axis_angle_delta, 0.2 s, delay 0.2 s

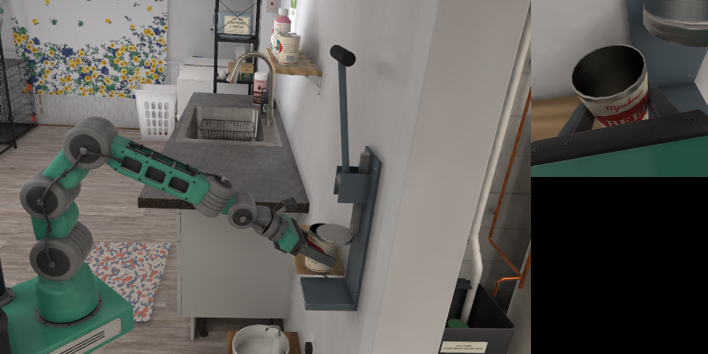R 538 -450 1055, 67 -55 -50, -63 -78 0, 69. Camera -361 -991 1676, 71 60 -38, 67 -74 6

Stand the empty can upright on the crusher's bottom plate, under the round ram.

position: -4.6 -5.8 -0.7; rotation: 0.20 0.79 -0.58 0.2; gripper: 6.3
